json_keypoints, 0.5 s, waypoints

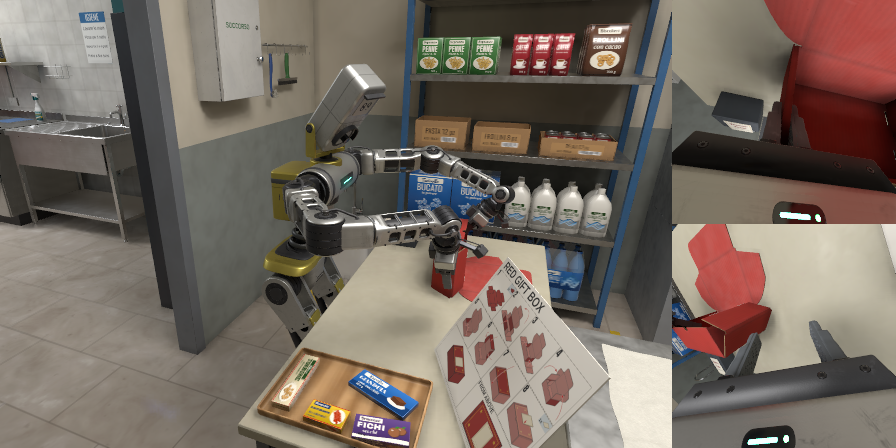R 471 -192 156, 8 49 -87, 0 -87 -49, 68. L 464 231 98, -60 0 -80, 0 -100 0, 9. Base. Camera 543 -1261 700, -32 87 -36, 94 35 0
{"right": {"points": [461.3, -250.3, 260.4, 470.7, -153.5, 177.4, 470.8, -230.3, 134.5]}, "left": {"points": [536.1, 230.8, 193.2, 463.5, 216.3, 97.6, 463.5, 245.3, 97.6]}, "base": [0.0, 0.0, 0.000]}

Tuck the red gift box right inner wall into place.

{"left": {"points": [521.1, 231.5, 203.2, 456.6, 221.3, 102.0, 456.7, 241.3, 102.0]}}
